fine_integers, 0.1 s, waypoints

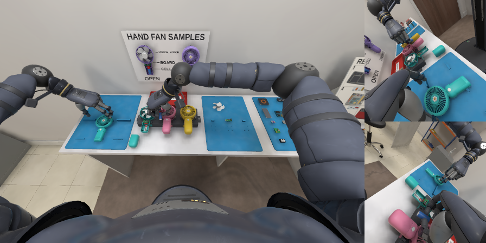R 458 84 91, 6 -2 -100, -8 100 -3, 3, tips 18 33 107, 18 57 109, 6 45 62, -10 42 56, -22 42 51. L 489 376 73, 0 0 -100, 5 100 0, 88, tips 15 5 124, 23 -99 125, 6 -99 125, -10 -40 66, -21 -39 59. Base. Head -2 55. Camera 122 -2 522, 57 -2 -82, -4 -100 0
45816,8387,9127,-1273,30813,-396,300,1772,3326,10678,1827,5739,10854,620,4512,6235,-1044,4232,5583,-2191,4159,5099,48860,37635,7318,731,31379,77,8828,1516,470,12437,2342,-9854,12549,609,-9861,12548,-952,-4039,6638,-2117,-3940,5912,0,0,0,-351,9595

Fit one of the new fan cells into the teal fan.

44913,11218,9126,-431,30753,-355,5,1829,4116,10204,2037,4980,10341,623,4434,6303,-976,4153,5675,-2148,4155,5094,48893,37653,7342,731,31377,65,8846,1512,523,12454,2336,-9850,12551,604,-9878,12548,-954,-4042,6594,-2079,-3944,5847,-1,0,-10,-333,9579
